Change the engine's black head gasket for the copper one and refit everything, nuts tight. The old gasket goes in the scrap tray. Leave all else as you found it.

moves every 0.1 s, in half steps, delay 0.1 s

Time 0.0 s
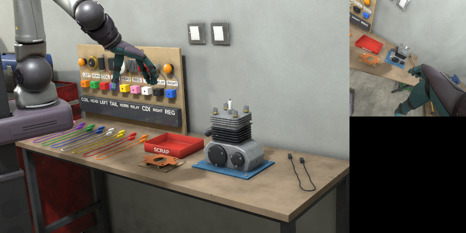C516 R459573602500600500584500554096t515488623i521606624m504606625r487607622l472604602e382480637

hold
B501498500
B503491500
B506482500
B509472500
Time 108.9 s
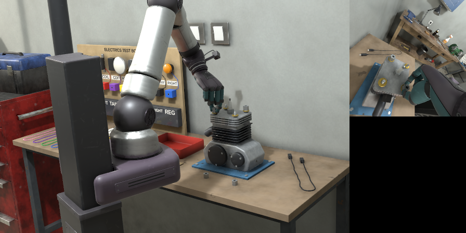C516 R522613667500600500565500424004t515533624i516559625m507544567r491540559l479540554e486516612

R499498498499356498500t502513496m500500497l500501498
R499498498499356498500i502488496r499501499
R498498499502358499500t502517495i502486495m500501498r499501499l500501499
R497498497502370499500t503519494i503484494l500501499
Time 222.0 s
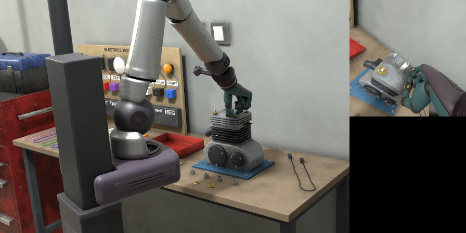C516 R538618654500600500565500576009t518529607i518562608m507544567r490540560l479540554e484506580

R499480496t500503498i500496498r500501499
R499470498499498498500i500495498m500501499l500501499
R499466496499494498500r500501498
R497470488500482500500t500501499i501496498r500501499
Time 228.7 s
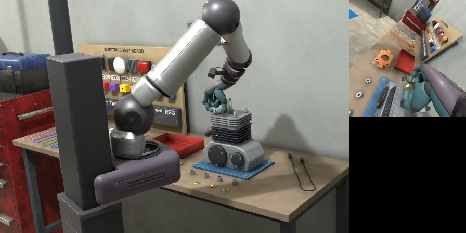C516 R522619668500600500437500577012t517527607i518564608m507544574r490540566l479539560e523528573

Rt500503500i501495500
Rt500504500i500499500
Rt500502500i500499500
Rt500501499i500497498m500500499r500500499l500500499
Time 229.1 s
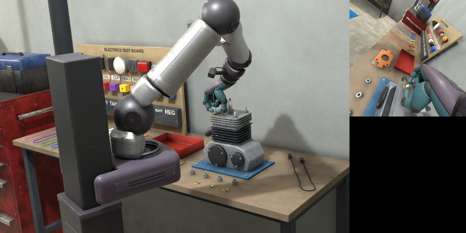C516 R522618668500600500437500577008t517529607i518561609m507544574r490540566l479539560e523528573

Rt501502498i501494497m500500497r500500497l500500497
Rl501500497
Rt500504498m500500497r500500497
Rm500500497r500500497l501501498
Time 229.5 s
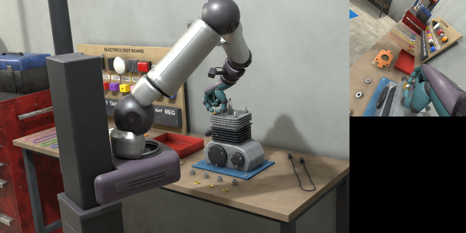C516 R522618668500600500437500577008t518530607i518561608m507544572r490540563l479539557e523528573

Rm500500497l500500498
Rm500500497r500500497l500500498
Rt500503498i501494498m500500497l500500498
R498492499
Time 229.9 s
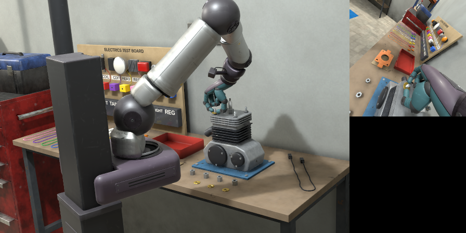C516 R522618668500600500437500577008t518530607i518561608m507544568r491540560l479539554e523528573

R498482499m500500497r499501498l500501499
R498472499
R499466496
R484464486500504500500
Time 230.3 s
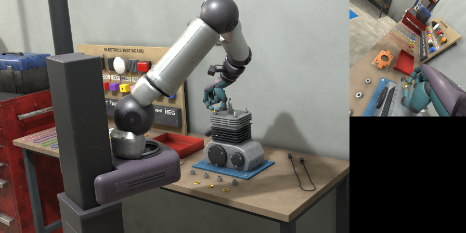C516 R522616668500600500437500577007t518530607i518561609m507544565r490541558l479540553e522527572

R462466467500512500500r500502499l500501499
R431474442500518500500
R404484420500522500500
R386502406500524500500
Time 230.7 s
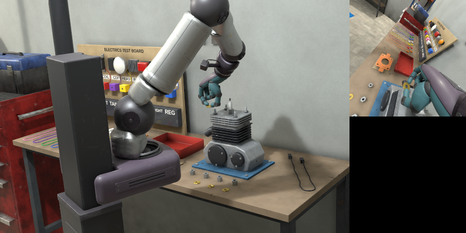C516 R516611663500600500441500581007t518530607i518561609m507544564r490542557l478541552e515521568

R381522401500526500500
R391556409500524500500
R409592423498520501500
R436624445
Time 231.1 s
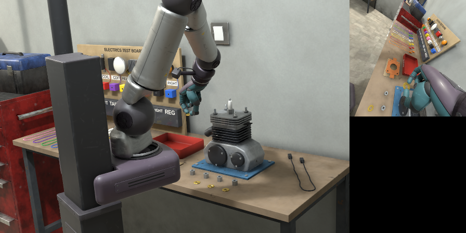C516 R498615648501600500453500588007t518530607i518561609m507544564r490542557l478541552e498512557

R462644467501508502500
R481654484
R492660492
R495656495499502498500
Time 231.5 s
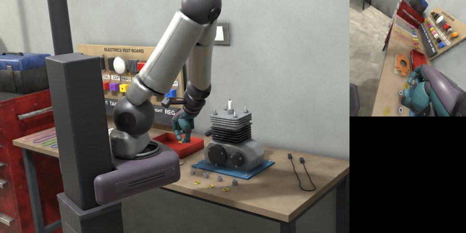C516 R491638643499600501457499590007t518530607i518561609m507544564r490542557l478541552e510519560

R495646497
R495624497
R497598497
R497568497
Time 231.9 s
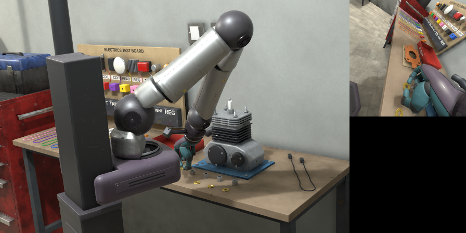C516 R491660643500600500458500591007t518530607i518561609m507544564r490542557l478541552e531537572

R499544496t499502498
R499524498500500500500t500501499i501497499
Rt500499500i500501500
Rt500497500i500502500
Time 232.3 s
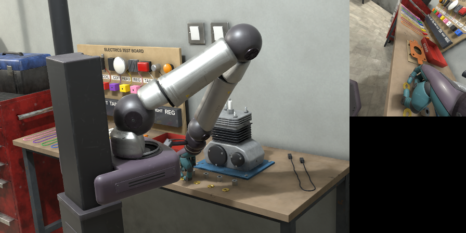C516 R491668643500600500458500591007t518530607i518561609m507544564r490542557l478541552e537546576

Rt500495501i499505500
Rt499491500i498512499m500500503r500500502l500500502
Rt499494500i498512499m500500506r500499504
Rt499497499i499510499m500500506l501498504
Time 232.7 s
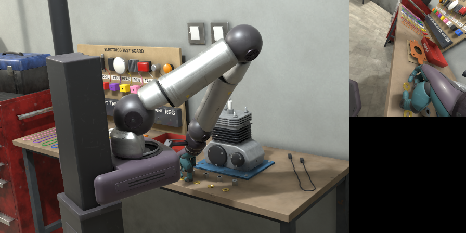C516 R491668643500600500458500591019t517523607i517569608m507544566r490542558l478541553e537547576

Ri500501500m499500506l500499503
Ri500498500r500500502
Rm500500503r500500502l500500502
Ri500498500r500500502
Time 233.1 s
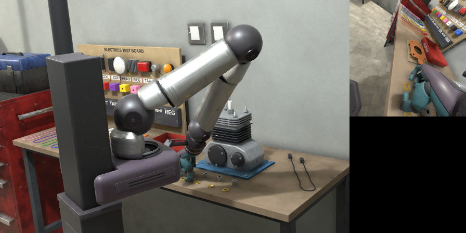C516 R491668643500600500458500591022t517522606i517573608m506544573r490541562l478540557e537547576

Rt500501500m500500501r500500502
Rr500500502l501500501
hold
R499496498r500499501l500500501
R499478498r500499501l500499501
R500454500t500499500i500501500
R500420500500498500500
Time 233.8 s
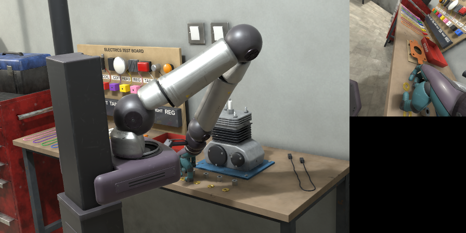C516 R491668643500600500458500591020t517523606i517572608m506544574r490541565l478540559e537546575

R500392500499496502500
R500364500497492505500
R499344498497490505500e376382423
R499332498497490505500e361390419
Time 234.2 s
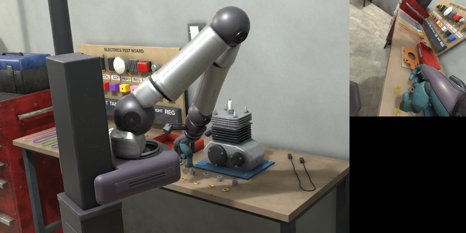C516 R491653643499600500457500590021t517522606i517572608m506544574r490540566l478539559e526532569

R499328498498488507500e353404423
R504328501496488507500e363426435
R519332509496486509500e389448455
R549350528493482512500e451476488
